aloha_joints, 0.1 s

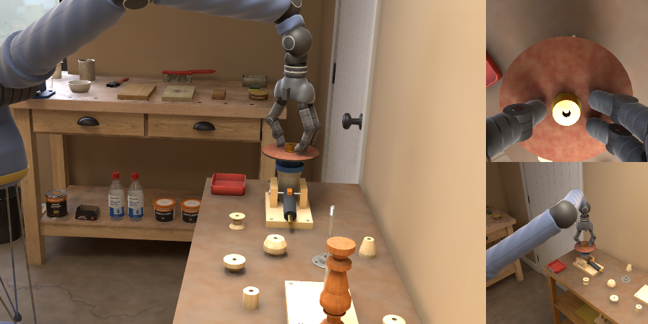R joints 5 121 -19 89 -77 31 174, 488 -892 1053, 0 0 -100, 4 -100 0, 41, tips 0 -33 177, 15 31 178, -15 31 178. Torso joints 579. Base. Camera -795 -1697 1504, 76 57 -32, 61 -79 4
[0.085, 2.115, -0.337, 1.550, -1.338, 0.536, 3.030, 0.27, 0.000, -0.033, 0.177, 0.015, 0.031, 0.178, -0.015, 0.031, 0.178, 0.579, 0.000, 0.000, 0.000]

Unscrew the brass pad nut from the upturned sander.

[0.083, 2.116, -0.336, 1.551, -1.338, 0.537, 3.028, 0.27, 0.000, -0.033, 0.177, 0.015, 0.032, 0.178, -0.015, 0.032, 0.178, 0.579, 0.000, 0.000, 0.000]
